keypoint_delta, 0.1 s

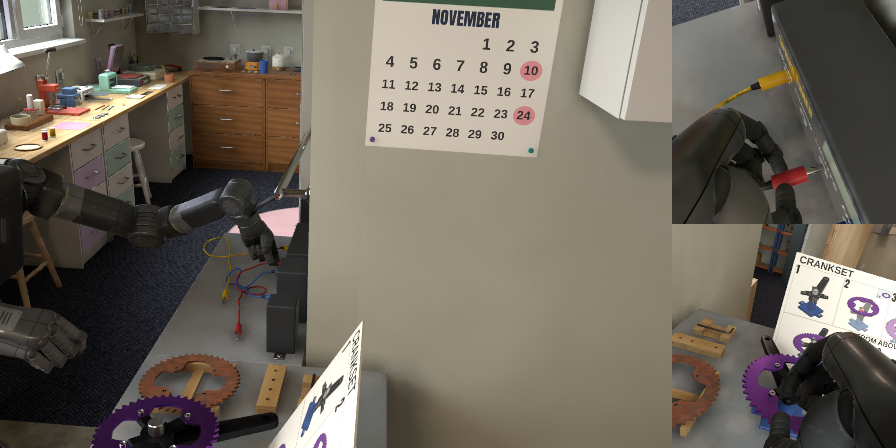R -384 556 842, 37 86 36, 93 -31 -21, 7, tips 17 31 106, 18 62 108, 6 44 74, -10 40 66, -22 39 60. L -127 709 1508, 38 86 -33, -3 -34 -94, 1, tips 17 -35 105, 19 -57 107, 7 -45 63, -10 -43 55, -22 -42 50. Base. Camera 1578, 1 36 93, 100 -4 0

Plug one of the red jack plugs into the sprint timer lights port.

R500500500496502501505499499t500500500i500500500m500500500r500500500l500500500 L503500499500501505500498496t503483491i502516490m500501501r500500500l500500500
